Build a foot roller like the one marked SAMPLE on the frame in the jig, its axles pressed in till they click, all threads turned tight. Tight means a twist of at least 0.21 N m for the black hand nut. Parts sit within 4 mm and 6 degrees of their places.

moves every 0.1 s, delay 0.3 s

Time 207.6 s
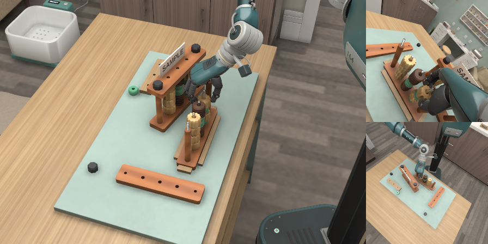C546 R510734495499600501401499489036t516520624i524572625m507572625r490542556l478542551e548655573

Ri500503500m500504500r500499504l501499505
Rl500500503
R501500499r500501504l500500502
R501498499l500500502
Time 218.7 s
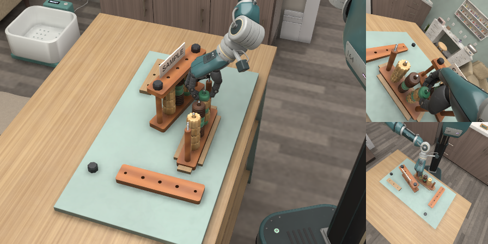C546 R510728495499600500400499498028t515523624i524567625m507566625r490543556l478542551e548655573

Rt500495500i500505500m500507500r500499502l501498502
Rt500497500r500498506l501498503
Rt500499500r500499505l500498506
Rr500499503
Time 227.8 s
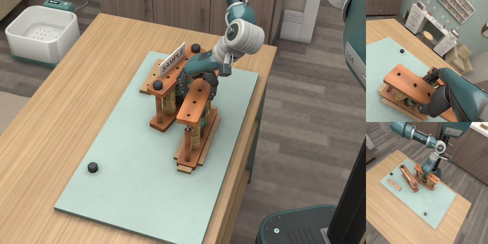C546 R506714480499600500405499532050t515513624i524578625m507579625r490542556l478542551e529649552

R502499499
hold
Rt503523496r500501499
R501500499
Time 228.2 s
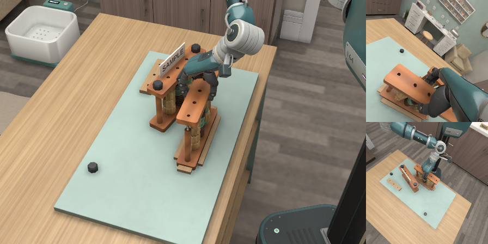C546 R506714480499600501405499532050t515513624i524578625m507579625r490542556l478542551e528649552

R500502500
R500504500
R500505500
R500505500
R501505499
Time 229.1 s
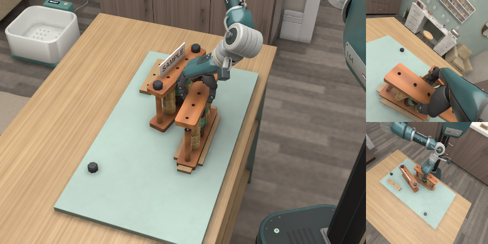C546 R505717480499600501405499532050t516513624i524579625m507579625r490543556l478542551e528650552

R501504499
R502505499
R502505499
R501505499
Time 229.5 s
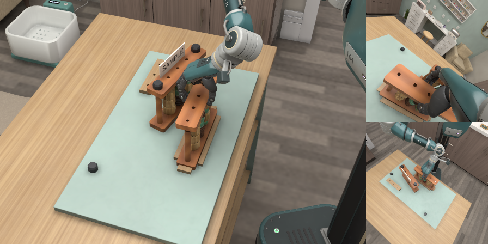C546 R505719480499600501405499532050t515513624i524578625m507579625r490543556l478542551e528652552

R501505500
R501505500e500499500
R501505499
hold
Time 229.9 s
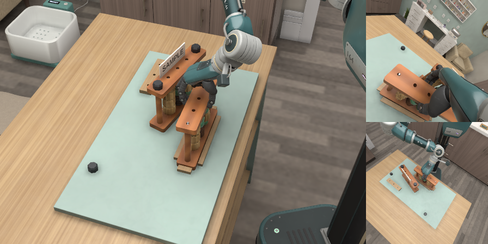C546 R505722480499600501405499532050t515513624i524578625m507579625r490543556l478542551e528653551

R502501499
hold
hold
R501499499
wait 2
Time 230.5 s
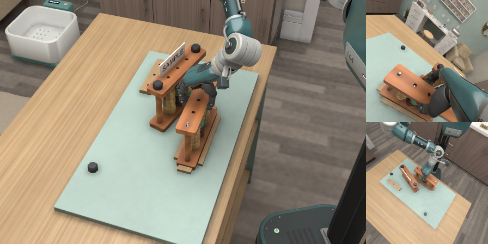C546 R505723480499600501405499532050t515513624i524578625m507579625r490543556l478542551e528653551

hold
R501500499t501515498i499492499m500493499
R502501499t500504500i500498500m500498500
Rt500499500i500501500m500501500
Rt500499500i500502500m500501500
Rt500498500i500502500m500502500
Rt500498500i500502500m500502500
Rt500494500i500507500m500507500r500499502l500499501
Rt500494500i500507500m500508500r500497503l500499504
Rt500496500m500506500r500498506l500499503
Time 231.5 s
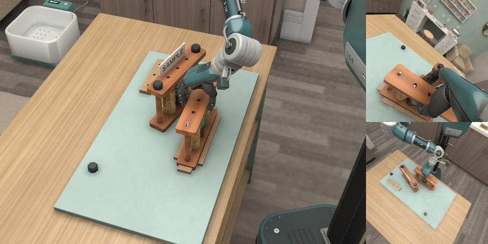C546 R505724480499600501405499532055t515511624i523581625m507581625r490543556l478542551e528653551

Ri500502500r500499504l501499505
Rl501499504
Rr500500502l501499504
R501496499r500500502
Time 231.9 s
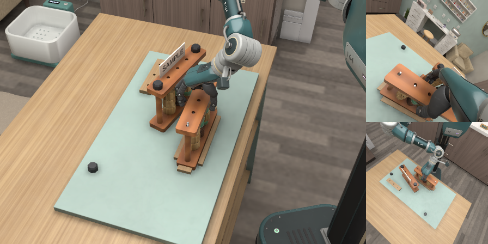C546 R505724480499600501405499532068t515505624i524588625m507589625r490540559l478540554e528653551

R501488499r500500502
R501482499r500500502l500500501
R501482500r500500502
R502486499r500500502
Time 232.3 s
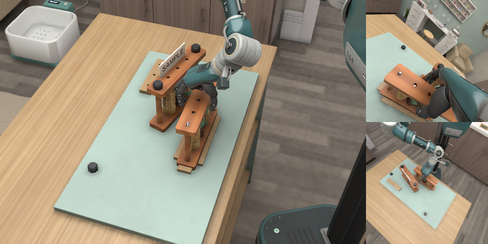C546 R505723480499600501405499532069t515504624i524588626m507589625r490540563l479539559e528653551

R501492499
hold
hold
hold
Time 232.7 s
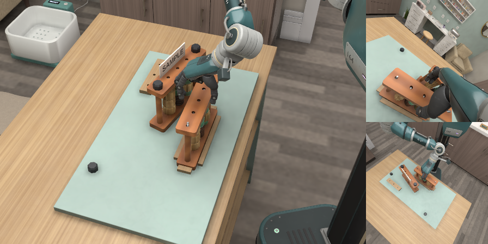C546 R505717480499600501405499532069t515504624i524588626m507589625r490540565l478539560e528650552

hold
hold
R502500499
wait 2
R501500499
Rt500499500i499502500m499498499
Rt500495500i497507500m498483494
Rt500489500i494512500m498465479
Rt501486499i494513499m500462461
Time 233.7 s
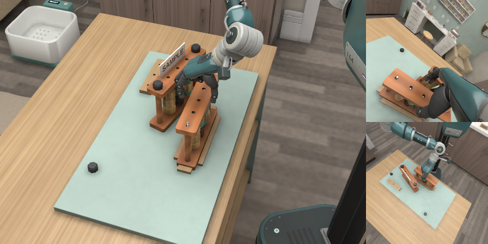C546 R505716480499600501405499532069t515504624i524588626m507589625r490540566l479539560e528650552

Rt501489498i495509498m502474461
hold
Rt500497499
Rm500499494
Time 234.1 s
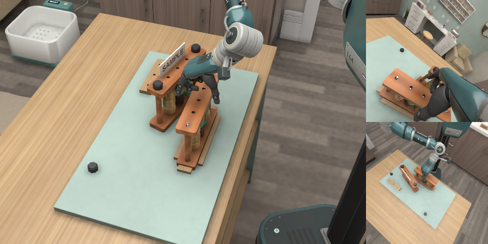C546 R505716480499600501405499532069t515492624i517603625m505549594r490540566l479539560e528650552

hold
hold
hold
hold
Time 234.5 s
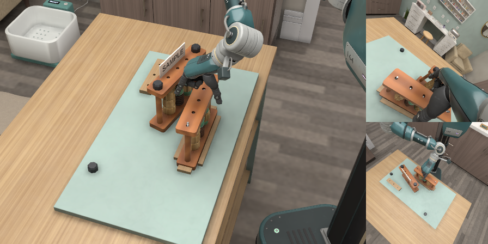C546 R505716480499600501405499532071t515487623i515604624m506544576r490540566l479539560e528650552

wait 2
R499489499500498500500t500509502i500497501
R495478497500497500500t500515502i500491501e503485503
R483477493500495500500t500516501i500488501
R470485488500494500500t500512500i500488500
R461500485500493500500t500511500i500489500
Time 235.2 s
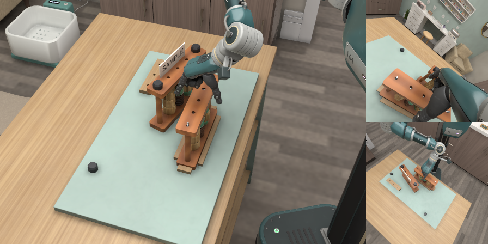C546 R505715480499600501405499531069t515489623i515604624m506543575r490540566l479539560e529649552

R457512483500493500500i499488500
R457521484500493500500t500506500i500490500e491509485
R458525484500493501500t500504500i500496500e490510482
R459526484500493501500i500498500e490514482
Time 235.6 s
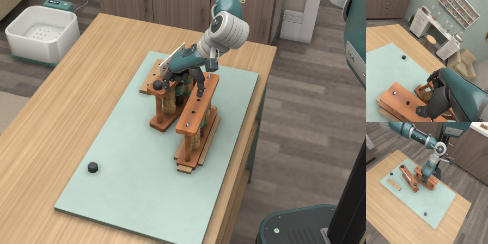C546 R494709476500600501403499524043t515507624i516588626m506543575r490540566l479539560e528645550

R460527485500493501500t500503500e490515480
R459527485499493501500i500494499m500500499
R459528485499493501500t500501500i500499500
R459526484499493501500
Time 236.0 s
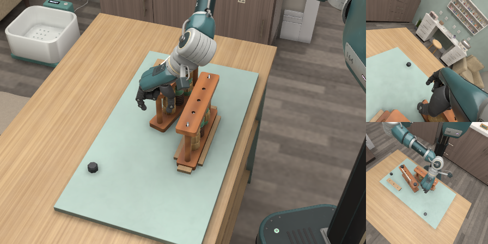C546 R475719470500600502401500514033t515514625i515579626m506543575r490540566l479539560e523650543

R460527484500493501500e491516469
R460527485500493501500e493517468
R460526485500493501500e494520464
R463525486499494501500e496521463
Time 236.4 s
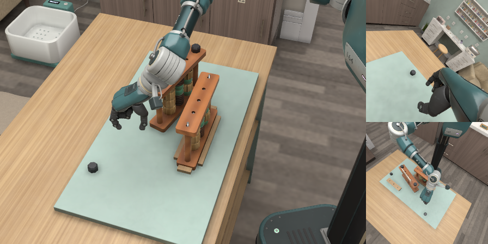C546 R458730464500600501400500503030t515515625i515577625m506543574r490540566l479539560e520657533

R468522487499494502500
R474518490500495502500
R480514492500496501500
R489507495
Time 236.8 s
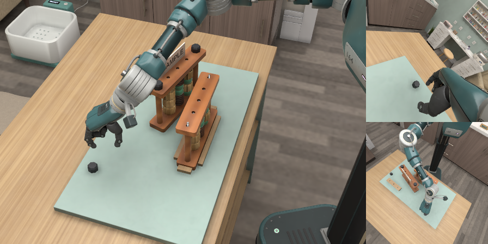C546 R441740458500600501400501494030t515515625i515578626m506543574r490540566l479539560e517664518

R498503498
hold
hold
hold
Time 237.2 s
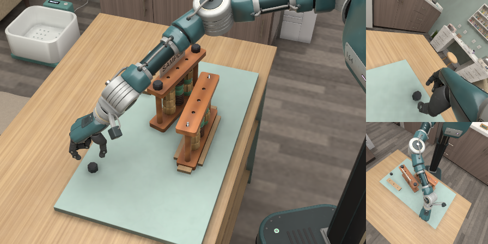C546 R431746454500600501401500488030t515515625i515578626m506543574r490540566l479539560e517670507

hold
R503508500t500505500i500495500
R503517501500499500500
R503521501t500505500i500495500
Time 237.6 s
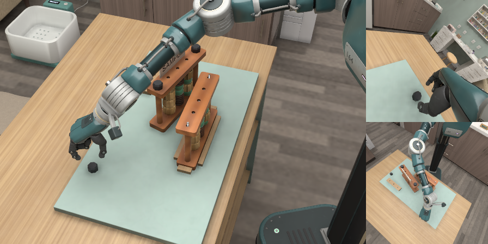C546 R431746454499600501401499488030t515515625i515578626m506543574r490540566l479539560e517670507

R502519500t500504500i500494500m500500501
R502515500500500501500t500504500i500494500
R503511499t500505500i500494500
R502505499t500505500i500494500
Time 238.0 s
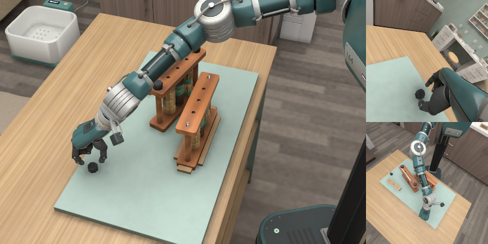C546 R432753455500600501401500487023t515520625i515573626m506543574r490540566l479539560e518674506

R502502500t500505500i500494500
Rt499505500i500494500
Rt500504499i500496499m500500499
Rt500508498i501492497m500500497r500501498l500500498
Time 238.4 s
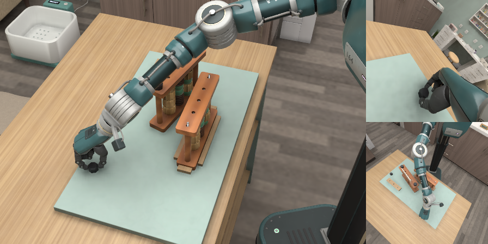C546 R432757455499600501401499487014t515525625i515566626m506543575r490540566l479539560e519677503

Rt501509497i502490496r500500497l501500497
Rt501511497i502490497m500500497r500500497
R502498499i501490498m500500497r500500497l501501497
R502492499m500500497r500500497
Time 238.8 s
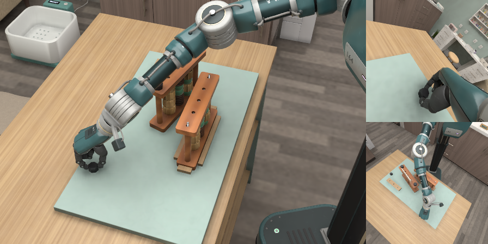C546 R432757455499600501401499487012t515526625i515564625m506543573r490541565l478539559e519677504

R503485499m500500497r500500497l500500498
R506479500500499500500t500510498m500500497r500500497l500500498
R512476500e496481519
R519474501500498500500m500500497r500501497l500501498
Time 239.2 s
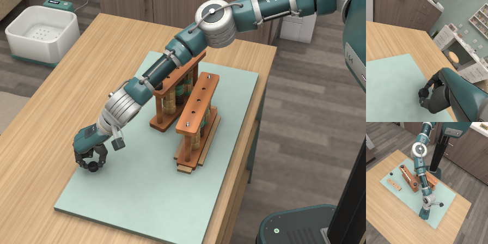C546 R432756455499600501401499487012t515527624i515564626m506544569r490540561l479540555e519677504

R527474501500498500500
R535474501500498500500m500500497l500501498
R540473501500497499500
R544472502500497499500m500501498r499501499l500501499e505479533
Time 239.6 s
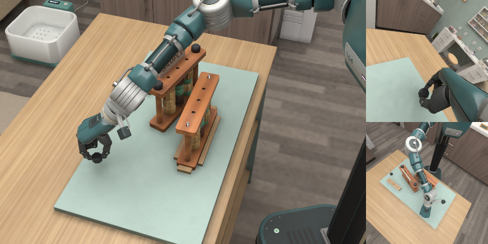C546 R437746455498600501401499485012t515527624i515564626m507544566r490541558l479540553e517669513

R546470502500497499500e506478531
R548469502500497499500e507480528
R548469502501497499500r500502499e508482526
R547468502501497499500e508482523
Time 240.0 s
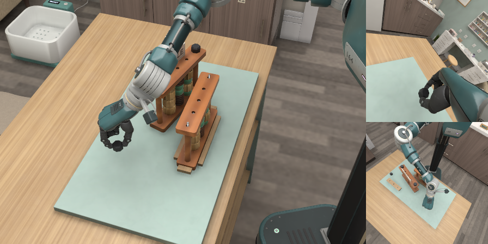C546 R453735456498600500402498481012t515527624i515564626m507544563r490542556l478542551e518661527

R548470502500497499500
R547469502500497499500
R547470502501497499500e508483515
R545474502501497499500e507484512
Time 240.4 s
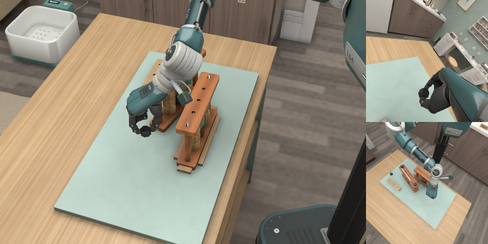C546 R473723458498600501403498477012t515527624i515564626m507545563r490543556l478542551e521653538

R541481501e506489511
R531496500500498499500e504498507
R520510500e501504502
R509510500e500505500
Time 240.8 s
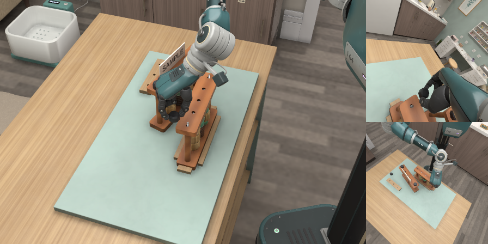C546 R491711459498600500404498474012t515527624i515564626m507545563r490543556l478542551e525647546

hold
R502501499
hold
hold
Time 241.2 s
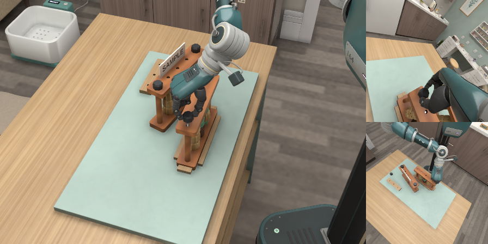C546 R498713459499600500404499473012t515527624i515564626m507545563r490543556l478542551e526646547

hold
R501501499
R500503499
R500504499500499500500
R501505499
R501505499
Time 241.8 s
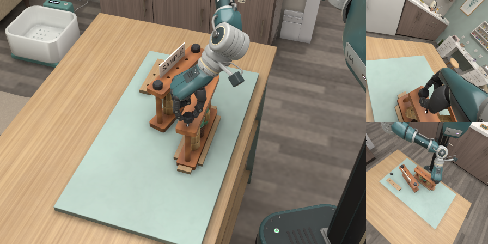C546 R498714459499600500404499472012t515527624i515564626m507545563r490543556l478542551e526647547

R501504499
R501504499
R501504499
R501504499
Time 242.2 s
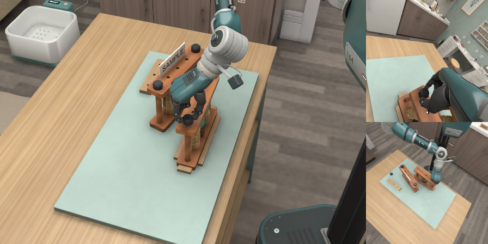C546 R498716459499600500404499472012t515527624i515564626m507545563r490543556l478542551e526648547

R501504499
R502504499
hold
R501499499
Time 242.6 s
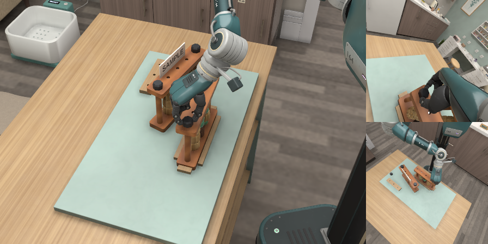C546 R498718459499600500404499472012t515527624i515564626m507545563r490543556l478542551e525649547

hold
hold
hold
hold
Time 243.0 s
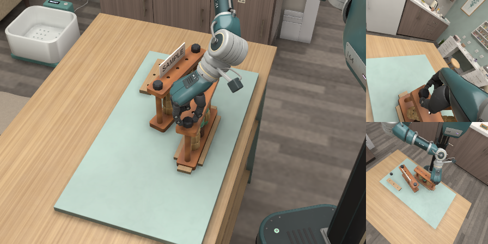C546 R498718459499600500404499472013t515526624i515564626m507545563r490543556l478542551e525650547

hold
Rt500507498i501493498m500500501r500500501l500500501
Rt500498500i500503500m500500502
Rt499495500i500505500m500500503r500499502l500499502
Rt494497500i505504500r500499502
Rt488501500i511499500m500500502r500499502l501499502
Rt485506500i515494500m500500502r500500502
Rt487508500i512492500l501500502
Rt496508500i505492500m500500502r500500501
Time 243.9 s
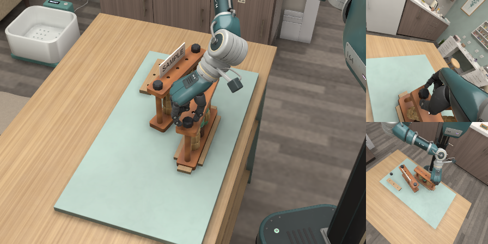C546 R498718459499600500404499472019t511522624i518568626m507545566r490542558l478541553e525650547

Rt504510500i497491499r500500501
Rt509511499i494489497
Rt509506500i494492498
Rt509505500
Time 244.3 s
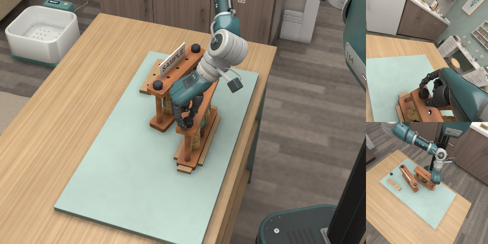C546 R498718459499600500404499472006t498531625i532559626m507544568r490542560l479541555e525650547

Ri494493497m500500501r500500501l500500501
R502500499t510505499i494494497
Rt511505498i493494496
Rt512506498i493493497
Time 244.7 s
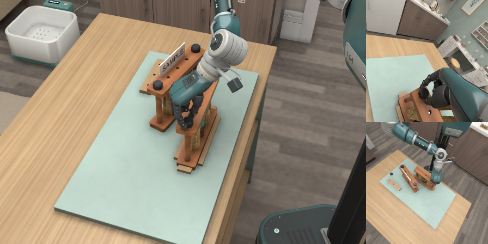C546 R498718459499600500404499472004t502532625i529558626m507544568r490542561l479541555e525650547

Rt512507498i494492497
Rt511509498i495491497
Ri496491497
Rt504500500i497501500
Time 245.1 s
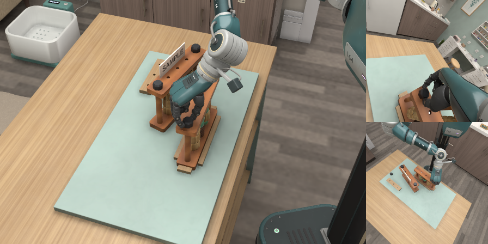C546 R498718459499600500404499472010t507528625i521562626m507544569r490542561l478541556e525650547

Rt502497500i498503500
Rt501495500i499504500
Rt498497500i503503500
Rt491500500i509500500
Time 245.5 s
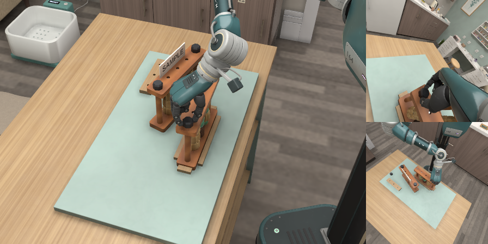C546 R498718459499600500404499472014t514526625i515565626m507544569r490542561l478541556e525650547

Rt486504500i514496500
Rt486508500i514493500
Rt492508499i507492499
Rt501509499i500491499
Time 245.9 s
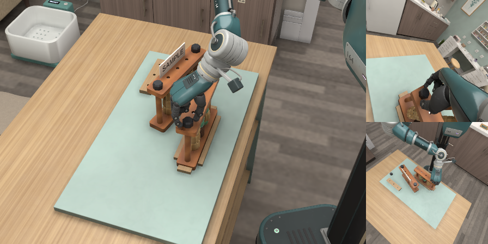C546 R498718459499600500404499472018t509523625i521567626m507545569r490542561l478541556e525650547

Rt507510499i495490498
Rt508509499i494490497
Rt508506500i494493498
Rt508505500
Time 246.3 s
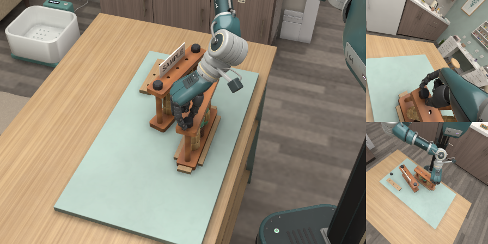C546 R498718459499600500404499472004t500532625i531558626m507545569r490542561l478541556e525650547

Rt509505499i494494497
Rt511505499i494494497
R501500500t511506498i493494497
Rt512507498i493493497
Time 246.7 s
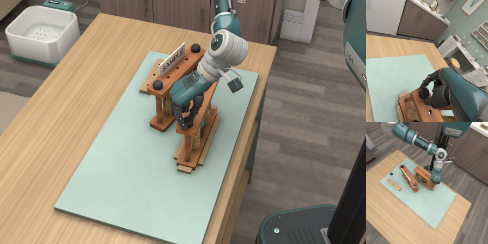C546 R498718459499600500404499472005t502532625i528559626m507545569r490542561l478541556e525650547

Rt511508498i494492497
Rt510509498i496491497
Ri498490497
Rt503498500i498502500
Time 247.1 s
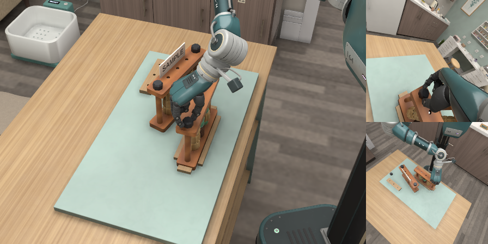C546 R498718459499600500404499472011t509527625i520563626m507545569r490542561l478541556e526650547

Rt501495500i499505500
Rt499496500i501504500
Rt493498500i506502500
Rt487503500i512497500
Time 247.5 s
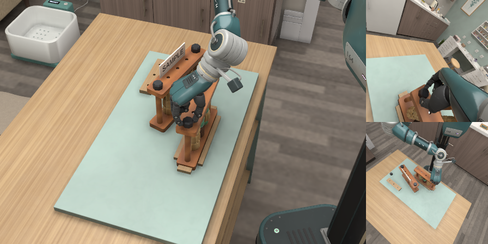C546 R498718459499600500404499472015t515525625i516565626m507545569r490542561l478541556e526650547

Rt485507500i514493500
Rt489509499i510492499
Rt497509499i503492499
Rt504510499i496491498
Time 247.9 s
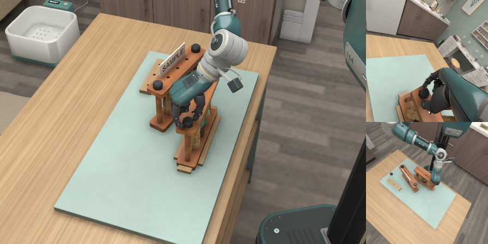C546 R498718459499600500404499472017t505523625i525566626m507545569r490542561l478541556e525650547

Rt508510499i493490498
Rt509506500i494492498
Rt509505500i495493498
Rt509504500
